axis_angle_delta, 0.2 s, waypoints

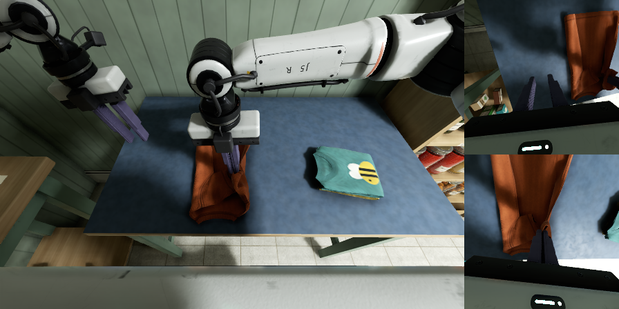R 381 -5 89, 0 -12 -99, -7 -99 12, 3. L 450 246 132, 0 -18 -98, -1 -98 18, 31. Base. Head 0 54. Camera 143 0 479, 58 0 -81, 0 -100 0

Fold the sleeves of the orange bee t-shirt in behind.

right position: -0.1 1.5 -0.7; rotation: -0.60 -0.21 -0.77 2.5; gripper: 0.0
left position: 0.0 0.0 0.0
base: 0.0 0.0 0.0
